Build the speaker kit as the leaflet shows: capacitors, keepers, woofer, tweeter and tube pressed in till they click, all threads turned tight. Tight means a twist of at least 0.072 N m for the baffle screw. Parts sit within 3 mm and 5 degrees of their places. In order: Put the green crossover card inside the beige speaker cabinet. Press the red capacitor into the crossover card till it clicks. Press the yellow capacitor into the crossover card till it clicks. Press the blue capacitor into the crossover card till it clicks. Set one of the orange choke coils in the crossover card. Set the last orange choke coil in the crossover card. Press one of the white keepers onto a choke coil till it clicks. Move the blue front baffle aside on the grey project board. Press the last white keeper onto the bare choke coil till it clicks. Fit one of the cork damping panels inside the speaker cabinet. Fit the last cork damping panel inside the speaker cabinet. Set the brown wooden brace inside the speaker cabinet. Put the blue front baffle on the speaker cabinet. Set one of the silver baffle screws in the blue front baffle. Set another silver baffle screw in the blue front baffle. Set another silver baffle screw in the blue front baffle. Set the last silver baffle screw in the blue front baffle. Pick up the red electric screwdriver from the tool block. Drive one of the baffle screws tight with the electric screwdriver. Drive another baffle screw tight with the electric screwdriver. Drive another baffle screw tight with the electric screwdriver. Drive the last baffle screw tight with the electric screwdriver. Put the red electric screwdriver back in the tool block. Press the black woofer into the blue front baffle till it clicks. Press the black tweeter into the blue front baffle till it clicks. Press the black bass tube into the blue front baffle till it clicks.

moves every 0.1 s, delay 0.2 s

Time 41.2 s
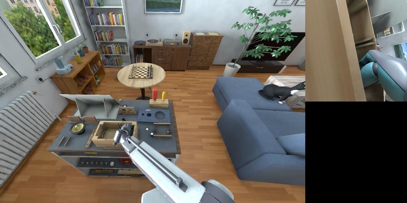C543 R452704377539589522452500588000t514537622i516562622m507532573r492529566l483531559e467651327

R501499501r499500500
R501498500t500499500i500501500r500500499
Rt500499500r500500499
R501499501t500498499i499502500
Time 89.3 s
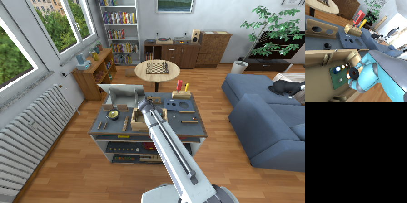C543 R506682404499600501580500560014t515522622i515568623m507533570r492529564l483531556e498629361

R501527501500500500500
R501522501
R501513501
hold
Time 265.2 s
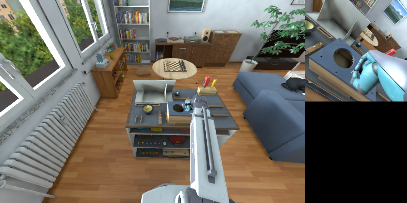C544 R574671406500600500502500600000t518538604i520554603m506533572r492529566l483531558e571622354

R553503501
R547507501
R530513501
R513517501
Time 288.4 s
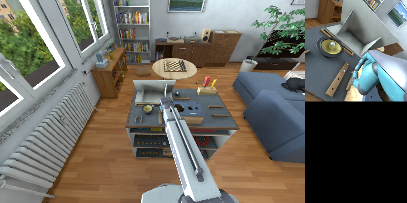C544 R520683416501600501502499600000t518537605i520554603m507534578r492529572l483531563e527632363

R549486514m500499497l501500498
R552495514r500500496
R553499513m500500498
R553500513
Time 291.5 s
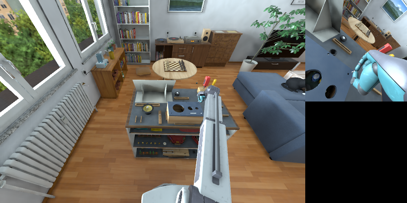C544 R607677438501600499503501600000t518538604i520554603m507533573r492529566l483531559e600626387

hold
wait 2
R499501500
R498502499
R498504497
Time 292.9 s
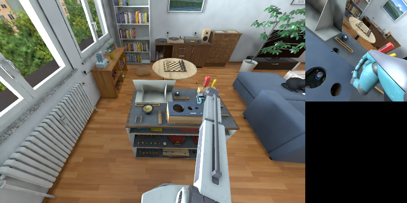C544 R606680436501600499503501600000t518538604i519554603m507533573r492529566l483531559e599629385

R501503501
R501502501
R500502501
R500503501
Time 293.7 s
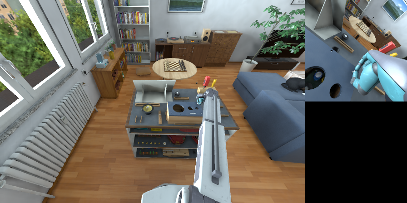C544 R606683437501600499503501600000t518538604i519554603m507533573r492529566l483531559e600631386

R500505501
R500504501
R500499500t500503498i501496498
Rr500500499l500500501
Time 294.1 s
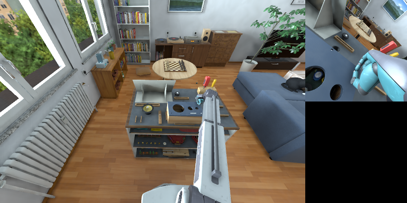C544 R606685438501600499503501600000t517539604i519555603m507533573r492529566l483531559e599633387

Ri501495497
Rm500500501
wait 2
Ri501496498
R500498500t500501499i500498499r500500499
Rt500499500i500501500r499500500l501500500
Rt500495502i499506502m500500504r500500503l500500502
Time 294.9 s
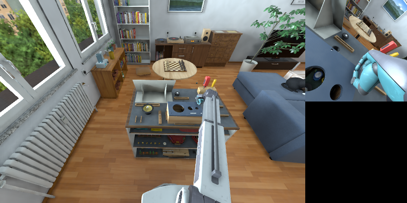C544 R606685438501600499503501600000t517539603i519555604m507533574r492529566l482531559e599633387

R501499501t500492501i499509502m500500506l500499505
Rt500491501i498509501m500500507r500500503l500501508
Rt500494500i499506500m499501505r499500503
R500500500t500498500r499501503l500502505
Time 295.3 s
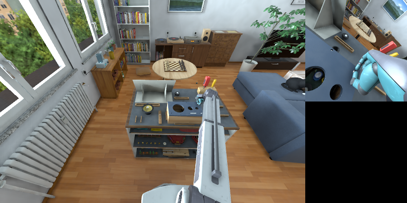C544 R606684438501600499503501600000t517535604i519559605m507533577r492529569l482530561e600633387

Ri500501500m500501503r500501503l500502505
Rm500501503r500501503l501501502
R499497501m500501503r500501503l501501502
R498484501m500501502r499501503l501501502
R493471500m500502501
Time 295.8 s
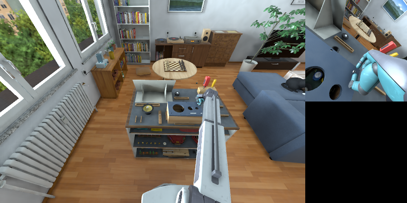C544 R606684438501600499503501600004t517530604i518565605m507534584r492530575l481532569e600632387

R477472497m500502501
R461481495
R450494493
R446504493m500500501
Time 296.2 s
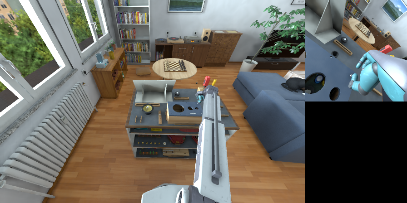C544 R602675437501600499503501600005t517530604i518565605m507536586r491531578l481533570e595624386

R446509493
R446509493
R446509493
R446509493
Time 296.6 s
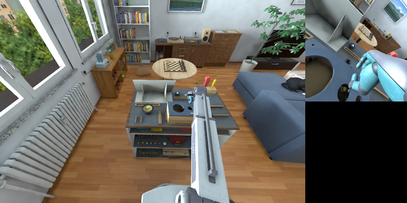C544 R579675434501600499503501600005t517530604i518565605m507536587r491531578l481533571e576624382

R446509493
R446509493
R446509492
R446509492
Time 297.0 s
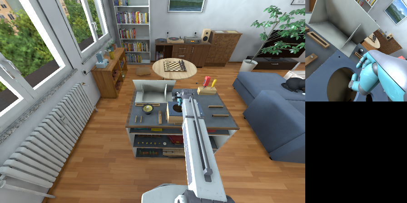C544 R556678431501600499503501600005t517530604i518565605m507536587r491531578l481533571e556628378

R447510493
R451514494
R460522495
R472530496
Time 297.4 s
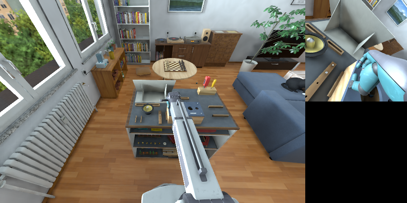C544 R532682427501600499503501600005t517530604i518565605m507536587r491531578l481533571e537631374

R485535498
R495536499
R500533500
R501527500
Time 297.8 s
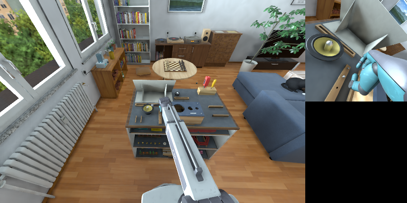C544 R519695425501600499503501600005t517530604i518565605m507536587r491531578l481533571e526641373

R501516500
hold
hold
hold
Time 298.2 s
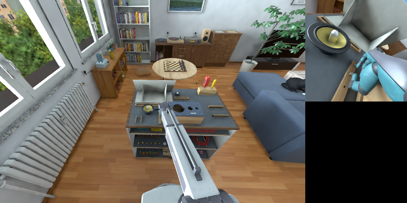C544 R519706425500600499503501600005t517530604i518565605m507536587r491531578l481533571e526650373

hold
hold
R502500501
hold
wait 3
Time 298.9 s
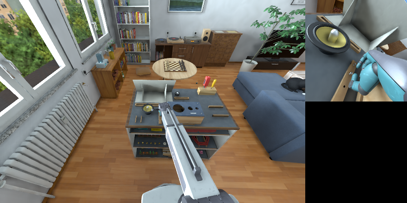C544 R519706425500600499503501600005t517530604i518565605m507536587r491531578l481533571e526650373

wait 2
R501506500
R501512500501500500500
R502514500
R502512500
R501508500
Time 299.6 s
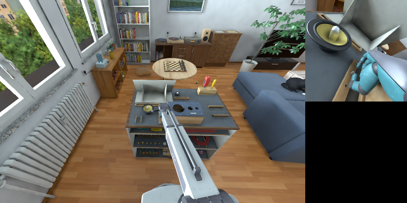C544 R519709425501600500503500600005t517530604i518565605m507536587r491531578l481533571e526653373

hold
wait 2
R501500501t500503500i500497499
Rt500505500i500495499
hold
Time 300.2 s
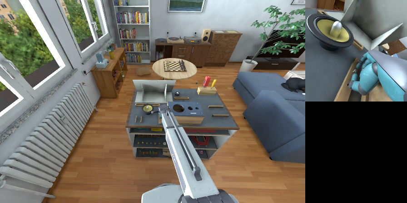C544 R519712425500600500503500600005t517530604i518565605m507536587r491531578l481533571e526656373

Ri500496499
Rt500502500i500496499
Ri500496499
Rt500502500i500496499
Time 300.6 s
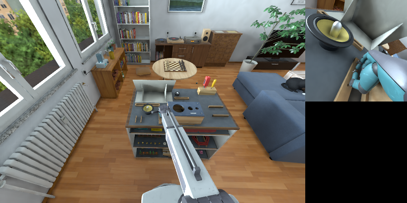C544 R519712425500600500503500600000t517535604i519560604m507536587r491531578l481533571e526656373

Rt500503500i500496499
Rt500504500i500496499
Rt500500499i500500501
Rt501502498i501498499m500499498r500499498l501499498
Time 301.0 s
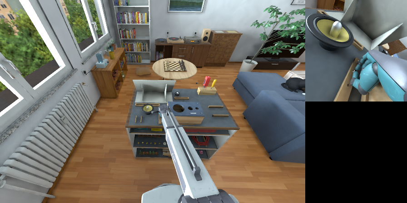C544 R519712425500600500503500600000t517537604i519555603m507536587r491531578l481533571e526656373

Ri501497498m500498496r500499496l502499496
Rt501504498i501496498m500498496
Rm500498496r500499496l502500496
Rt500504498m500498496r500499496l502500496
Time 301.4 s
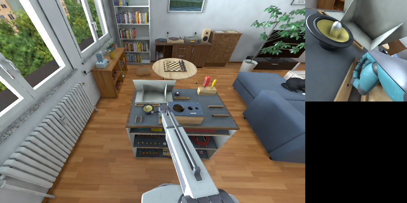C544 R519712425500600500503500600000t518538604i520555603m507535585r491531576l482532569e526656373

Rm500498496r500499496l501499496
Rm500499496r500499496l501499496
R501496501m500499496r500499496
R501488501r500499496l501500498
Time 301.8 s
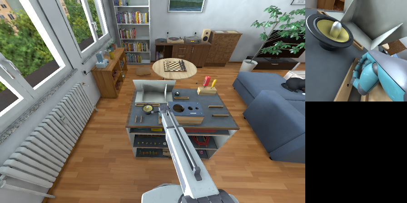C544 R519712425500600500503500600000t518538604i520554603m507533580r491530572l483531563e526656373

R501480501m500500497r500500496
R500475500
R501467501
R502457502m500501498r500500497
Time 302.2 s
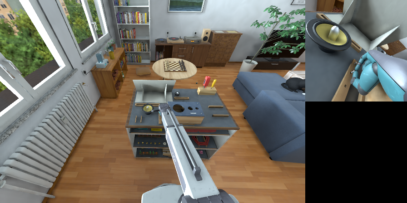C544 R519707425500600500503500600000t518538604i520554603m507532576r492529569l483530560e526652373

R507453505
R517454510
R528462517
R536472523
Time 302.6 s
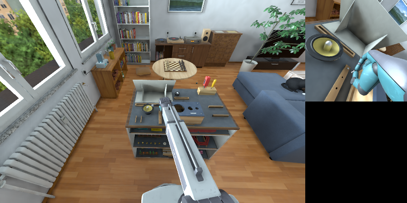C544 R520692425501600500503500600000t518538604i520554603m507533574r492529568l483531559e527637373

R540480525499500500500
R540484524
R532493518
R519505510
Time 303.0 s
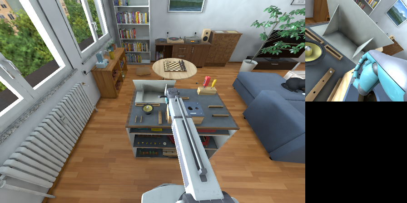C544 R532677433500600500503500600000t518538604i520554603m507533573r492529567l483530559e539626382

R508511504
R503507502
hold
hold
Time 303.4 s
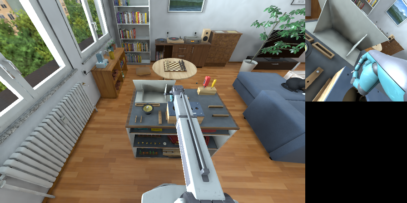C544 R543677439500600499503501600000t518538604i520554603m507533573r492529567l483530559e546626387

hold
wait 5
R500501499
R499502498
R499503497
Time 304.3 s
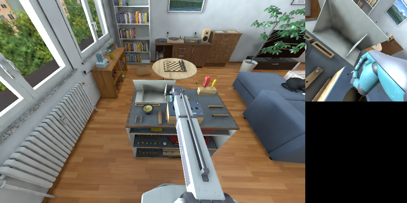C544 R543677440501600499503501600000t518538604i520554603m507533573r492529567l483530559e546627387

R498503496
R498503496
R499503498
R501504501
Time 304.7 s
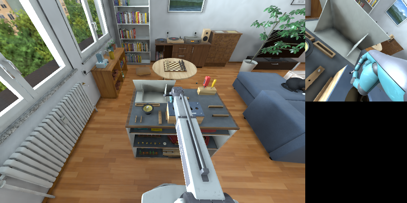C544 R542679438501600499503501600000t518538604i520554603m507533573r492529567l483530559e546628385

R502504502
R502504502
R502503502
R502503502
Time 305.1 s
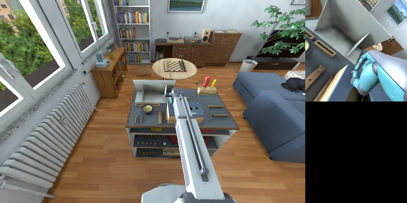C544 R543680438501600499503501600000t518538604i520554603m507533573r492529567l483530559e545629385

hold
R501502501
R501503501
R501504500
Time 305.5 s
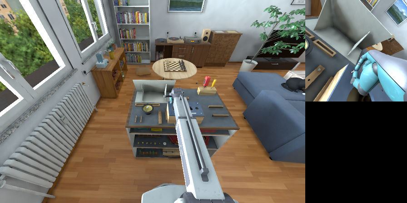C544 R543681438501600499503501600000t518538604i520554603m507533573r492529567l483530559e546630386

R500505500
R500505501
R500505501
R501505501
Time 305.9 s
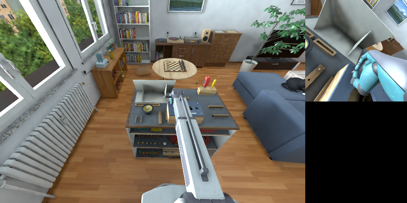C544 R543683439501600499503501600000t518538604i520554603m507533573r492529567l483530559e546631386

R501504501
R501503500
R500502500i500496498
R501500500
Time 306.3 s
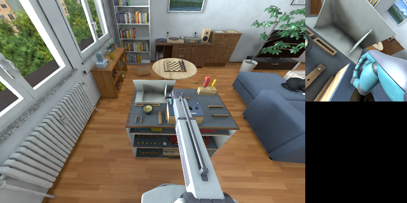C544 R543685439501600499503501600000t518539604i520555604m507533573r492529567l483530559e546633386

hold
R501500500
hold
hold
hold
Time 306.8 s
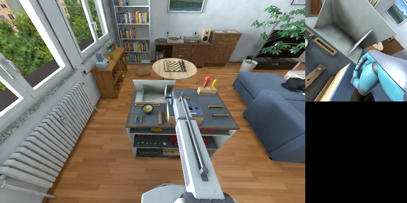C544 R543685439501600499503501600000t517539604i520555604m507533573r492529567l483531559e546633386

R501499500t500502499i500498499r500500498l500501500
Rt500501500i500499500r500500499l500501500
R501499500t500499500i500501500r500500501l500500501
R501498500r500500501l500499501
Rt500498500i500501500
R500499500t500496501i499504501m500501503r500501503l500500503
Rt500493501i499507501m500502505r500502505l500500505
Rt500493500i499508501m500502509r499502505l500501508
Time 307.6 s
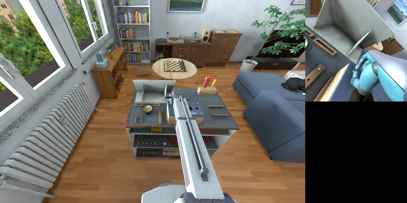C544 R543684439501600499503501600000t517538604i519556604m507533573r492529568l483530559e546633386

Rm500501506r499502504l500501505
Rt500499500r500501503
R500498501m500501503r500500502l500501502
R498487500r500500502l500501504
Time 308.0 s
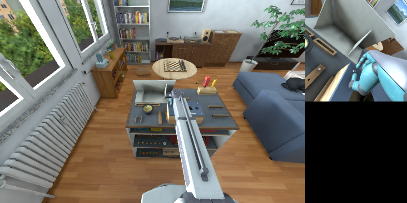C544 R543684439501600499503501600004t517530604i518564605m507535581r491531574l482531566e546633386

R492478499m500501503r500500502l500501502
R477489496m499501502l500501502
R463507494m499501502l500501502
R457518493m500500502
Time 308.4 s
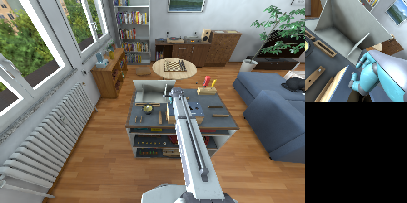C544 R541679438501600499503501600005t517531604i518565605m507536584r491531577l482532569e544628385

R458522493
R469528494m500500501l500500501
R482532496
R493534499
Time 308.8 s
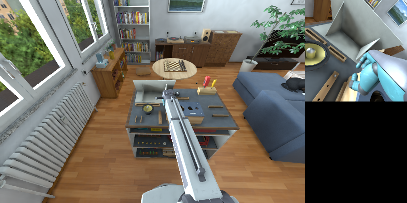C544 R524685435501600499503501600005t517531604i518565605m506536586r492531578l482533570e530633383

R499533500
R501528500
R501523500
R501513500
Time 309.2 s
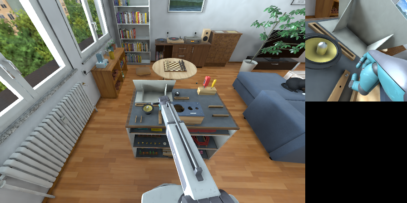C544 R519699434501600499503501600005t517531604i518565605m506536587r492531578l482532570e526645382

hold
R501500500
hold
hold
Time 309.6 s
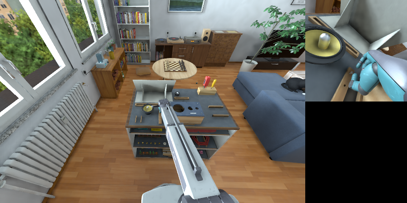C544 R519705434501600499503501600005t517531604i518565605m506536587r492531578l482532570e526650382

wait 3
R501507501
R502513502
R502515502
R501513502501499500500
R501508501
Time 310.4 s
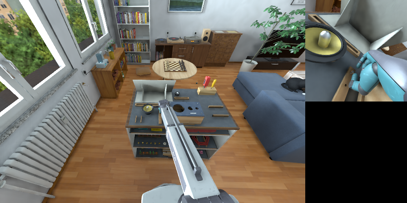C544 R519708435501600499503501600005t517531604i518565605m506536587r492531578l482532570e526653383

hold
hold
hold
Rt500503500i500496499
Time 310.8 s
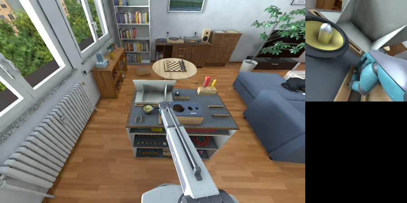C544 R520712435501600500502500600005t517531604i518565605m506536587r492531578l482532570e526656383

Rt500505500i500495499
hold
Ri501495499
Ri501495499
Rt500502500
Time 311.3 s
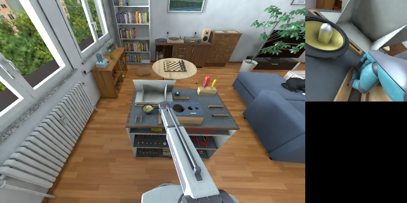C544 R520712435501600500502500600000t517535604i519560604m506536587r492531578l482532570e526656383

Rt500503500i500496499
Rt500503500i500496499
Rt500501500i500499500
Rt501501498i501498499m500499499r500499498l501500499
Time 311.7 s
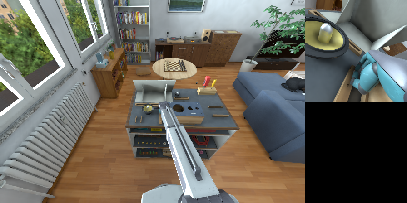C544 R520712435501600500502500600000t517538604i519555603m506536587r492531578l482532570e526656383

Rt501502497i501497498m500498496r500499496l501499496
hold
Rt500504498i500496498m500498496r500499496l501499496
Rm500498496r500499496l501500496
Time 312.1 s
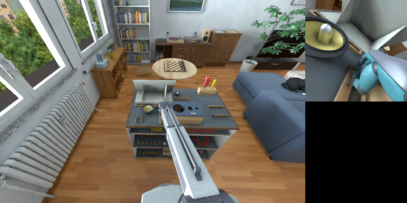C544 R520712435501600500502500600000t518538604i520554603m506535584r492531576l482532568e526656383

Rm501498496r500499496l501500496
Rm501499496r500499496l501500496
Rm500499496r500499496l501500496
R501496501m500499496r500499496
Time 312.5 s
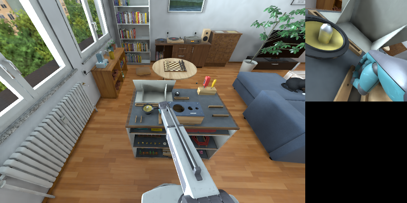C544 R520712435501600500502500600000t518538604i519554603m507533580r492530572l483531563e526656383

R501489501
R501482501m500500497r500500497
R500477501
R500471501
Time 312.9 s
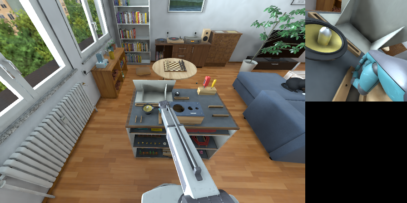C544 R520709435501600500502500600000t518538604i519554603m507532575r492528568l483531559e526654382

R501461500
R506458495
R514461485
R521467476
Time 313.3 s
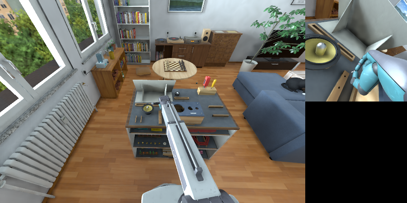C544 R519697435501600500502500600000t518538604i520554603m507532574r492529567l483531559e526643382

R526473470499501500500
R530477467
R530478466
R529481468
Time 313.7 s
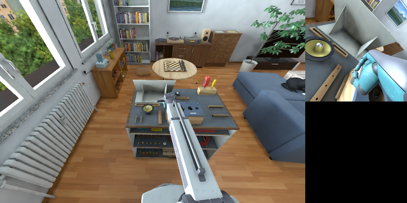C544 R529681424501600500503500600000t518538604i520554603m507532574r492529567l483531559e533631373

R527487470499500500500
R520497477
R512508488
R504512497
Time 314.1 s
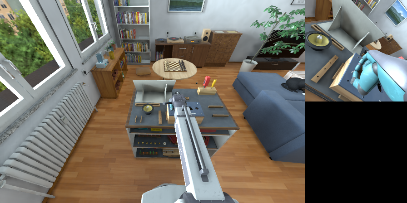C544 R541674410500600500503500600000t518538604i520554603m507532574r492529567l483531559e543624359

R501507500
hold
hold
hold
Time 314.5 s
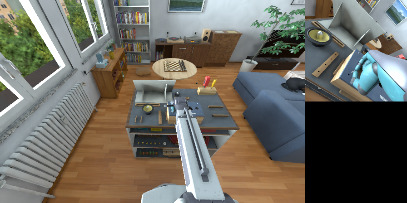C544 R542677408501600499503501600000t518538604i520554603m507532574r492529567l483531559e545626355

R501501501
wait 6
R500501500
R500502498
R499504497
